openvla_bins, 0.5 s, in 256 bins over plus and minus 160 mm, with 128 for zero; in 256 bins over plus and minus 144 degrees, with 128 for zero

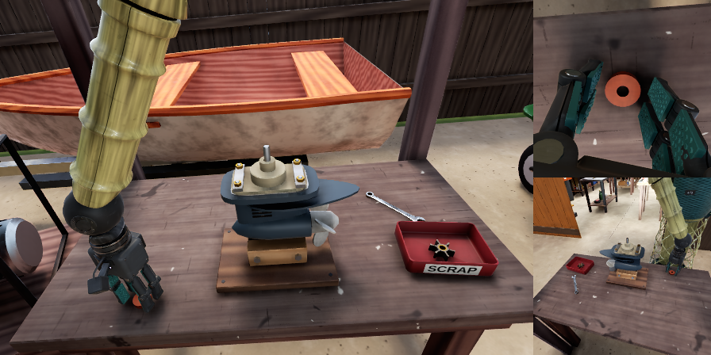R -264 240 617, 8 82 56, -94 -13 32, 51. Base. Camera 553, -7 -82 -56

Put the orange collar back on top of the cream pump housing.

129 132 131 128 128 128 117 128 128 128
